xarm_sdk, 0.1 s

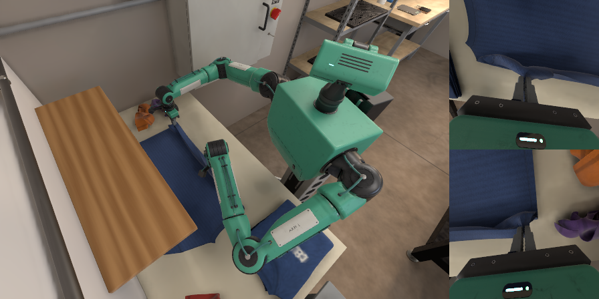R 499 -523 859, -8 -2 -100, 27 -96 0, 5. L 394 -83 918, -9 -2 -100, 27 -96 0, 4. Base. Camera 598 348 1776, -27 -52 -81, -92 39 5
right.set_servo_cartesian([499.2, -523.2, 859.4, -179.8, 4.6, 15.8])
right.set_gripper_position(37)
left.set_servo_cartesian([393.7, -83.3, 918.1, -179.8, 5.5, 15.5])
left.set_gripper_position(30)
base.move(0.0, 0.0, 0.0)

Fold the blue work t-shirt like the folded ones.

right.set_servo_cartesian([508.1, -520.7, 855.9, -180.0, 7.7, 15.8])
right.set_gripper_position(47)
left.set_servo_cartesian([410.7, -78.3, 907.2, -180.2, 9.0, 15.4])
left.set_gripper_position(45)
base.move(0.2, 0.1, 0.0)
